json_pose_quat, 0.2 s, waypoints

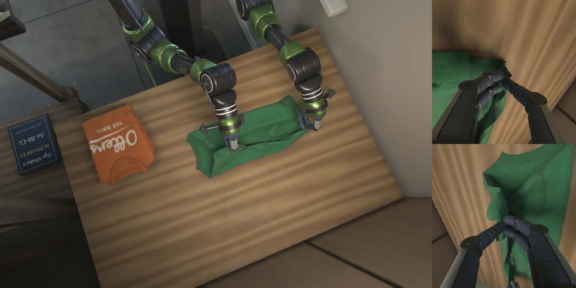R 619 -80 101, 34 -6 -94, -93 13 -35, 0, tips 0 -5 146, 12 7 147, -12 5 147. L 671 188 58, 33 -2 -94, 94 10 32, 0, tips 0 4 146, 12 -8 147, -12 -7 147. Base. Camera 754 -197 973, -18 8 -98, 44 90 0
{"right": {"position": [0.619, -0.080, 0.101], "rotation": [0.112, -0.645, 0.743, -0.138], "gripper": 0.000, "thumb": [0.000, -0.005, 0.146], "index": [0.012, 0.007, 0.147], "middle": [-0.012, 0.005, 0.147]}, "left": {"position": [0.671, 0.188, 0.058], "rotation": [0.129, 0.661, 0.732, 0.105], "gripper": 0.000, "thumb": [0.000, 0.004, 0.146], "index": [0.012, -0.008, 0.147], "middle": [-0.012, -0.007, 0.147]}, "base": [0.000, 0.000, 0.000]}

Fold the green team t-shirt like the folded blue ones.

{"right": {"position": [0.600, -0.079, 0.086], "rotation": [0.124, -0.633, 0.749, -0.152], "thumb": [0.000, 0.021, 0.131], "index": [0.012, -0.014, 0.137], "middle": [-0.012, -0.013, 0.137]}, "left": {"position": [0.665, 0.188, 0.053], "rotation": [0.144, 0.659, 0.730, 0.113], "thumb": [0.000, -0.021, 0.131], "index": [0.012, 0.012, 0.137], "middle": [-0.012, 0.013, 0.137]}}
